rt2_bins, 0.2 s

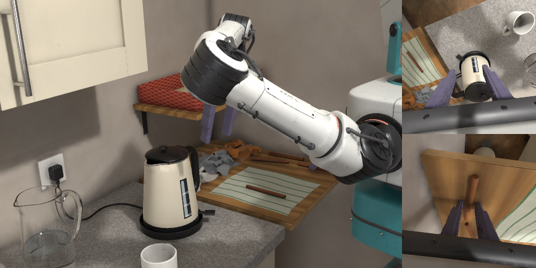R 528 -348 17, 52 9 -85, -18 98 0, 28. L 426 229 309, 26 0 -97, 0 100 0, 60. Base. Camera -338 956 672, 71 -63 -33, -67 -74 -4

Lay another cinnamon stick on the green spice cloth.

0 128 128 128 128 128 128 206 128 128 128 128 128 128 135 128 128 128
